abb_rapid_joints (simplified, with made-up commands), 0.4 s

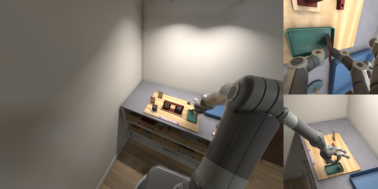R joints 9 28 -1 111 7 14 -17, 694 -102 108, 49 -6 -87, 86 -9 50, 0, tips 0 -13 175, 30 95 176, 0 8 178, -30 95 176. Torso joints 766. Camera 20 184 782, 70 24 -67, 32 -95 0
MoveAbsJ [8.6,27.5,-1.4,111.0,7.2,13.7,-16.7], v10, fine, tool0;
g_MoveTo 0.0;
Set_thumb [0.0,-13.4,175.3];
Set_index [30.3,94.6,176.5];
Set_middle [0.0,8.4,178.1];
Set_ring [-30.3,95.1,175.9];
Set_torso [766.0];

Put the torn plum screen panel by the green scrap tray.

MoveAbsJ [8.9,28.0,-1.1,111.2,7.5,12.8,-16.6], v20, fine, tool0;
Set_thumb [0.0,-5.0,171.3];
Set_index [30.3,95.0,176.2];
Set_middle [0.0,-5.7,171.0];
Set_ring [-30.3,95.0,176.0];
